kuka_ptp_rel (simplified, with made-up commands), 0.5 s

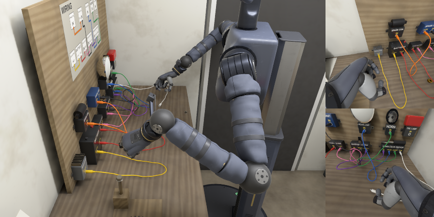R joints 46 82 -85 118 29 -16 88, 436 -281 85, 4 52 -85, 100 -8 0, 11, tips 18 28 107, 18 65 108, 7 43 74, -10 40 66, -21 39 59. L joints -22 42 35 130 64 -81 41, 382 359 191, 4 -53 -84, -92 -34 17, 10, tips 18 -29 107, 17 -65 108, 7 -43 74, -10 -40 66, -21 -39 59. Torso joints 753. Base. Camera 133 1054 781, 19 -84 -51, -97 -22 1

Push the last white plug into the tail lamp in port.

R: PTP_REL {A1 -7.38, A2 -2.06, A3 3.33, A4 -5.16, A5 -10.39, A6 4.09, A7 7.22}
L: GRIP(10.2)
